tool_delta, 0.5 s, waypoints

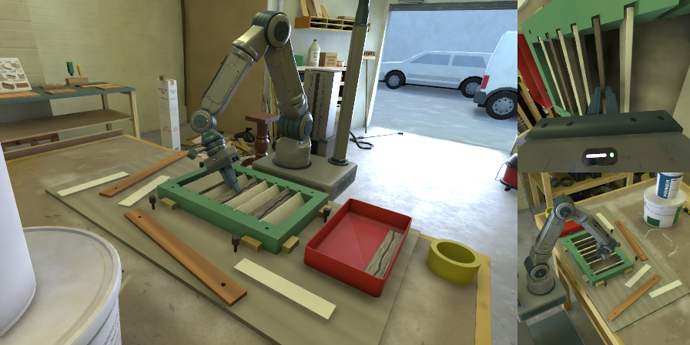R -54 412 821, 47 82 -33, -67 57 47, 7. Base. Camera 463, 2 40 92, 100 -4 0

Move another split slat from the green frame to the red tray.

R500498454500500500493 B500500500
